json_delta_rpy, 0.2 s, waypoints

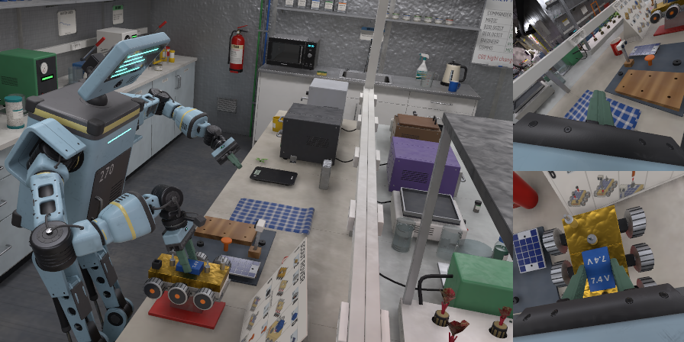R 475 -298 162, 35 1 -94, -1 -100 -1, 43. L 448 386 212, 73 -61 -31, -63 -43 -64, 0. Base. Camera 846 -1487 953, -16 92 -37, 98 20 9

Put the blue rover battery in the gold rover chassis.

{"right": {"position": {"x": -1.4, "y": -0.1, "z": -2.0}, "rotation": {"roll": -0.4, "pitch": 0.3, "yaw": 0.0}, "grip": 0.52}, "left": {"position": {"x": -0.5, "y": -0.1, "z": -0.4}}, "base": {"forward": 0.0, "left": -0.1, "turn_left": 0.0}}
